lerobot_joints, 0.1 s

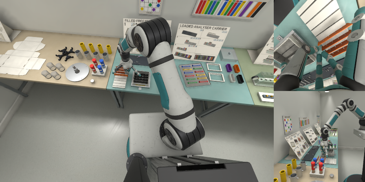R joints -24 47 92 -1 42 35, 590 237 75, 0 -2 -100, 99 -16 0, 12, tips 0 -14 147, 113 -36 129, 8 12 147, -8 11 146, -111 -36 131. Torso joints 779. Base. Camera 6 185 855, 45 -2 -89, -5 -100 0
{"j1.pos": -24.3, "j2.pos": 47.3, "j3.pos": 91.7, "j4.pos": -1.0, "j5.pos": 41.5, "j6.pos": 34.6, "grip.pos": 8, "thumb_x.pos": 0.0, "thumb_y.pos": -13.9, "thumb_z.pos": 146.7, "index_x.pos": 112.6, "index_y.pos": -36.2, "index_z.pos": 129.4, "middle_x.pos": 7.7, "middle_y.pos": 11.8, "middle_z.pos": 146.8, "ring_x.pos": -8.4, "ring_y.pos": 11.0, "ring_z.pos": 146.4, "little_x.pos": -110.5, "little_y.pos": -35.7, "little_z.pos": 131.4, "t1.pos": 779.4, "forward.pos": 0.0, "left.pos": 0.0, "turn_left.pos": 0.0}

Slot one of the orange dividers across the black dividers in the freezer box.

{"j1.pos": -27.7, "j2.pos": 49.7, "j3.pos": 87.4, "j4.pos": -0.5, "j5.pos": 42.7, "j6.pos": 37.6, "grip.pos": 8, "thumb_x.pos": 0.0, "thumb_y.pos": -14.0, "thumb_z.pos": 146.8, "index_x.pos": 112.2, "index_y.pos": -36.2, "index_z.pos": 129.7, "middle_x.pos": 7.7, "middle_y.pos": 11.9, "middle_z.pos": 146.8, "ring_x.pos": -8.8, "ring_y.pos": 11.4, "ring_z.pos": 147.0, "little_x.pos": -113.5, "little_y.pos": -36.6, "little_z.pos": 128.2, "t1.pos": 779.4, "forward.pos": 0.1, "left.pos": 0.0, "turn_left.pos": 0.0}
